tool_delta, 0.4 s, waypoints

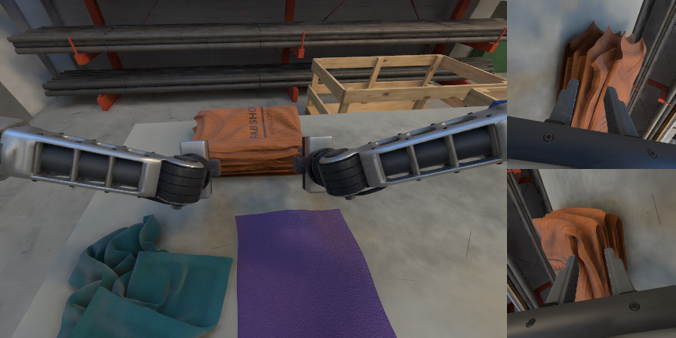R 123 344 406, -6 57 82, 5 82 -56, 34. L -118 343 389, -6 57 82, -5 -82 56, 34. Base. Head 0 43. Camera 1257, 0 68 73, 100 0 0

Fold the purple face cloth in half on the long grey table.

R501505477493500501500 L499494477507500500500 B500500500 E500501
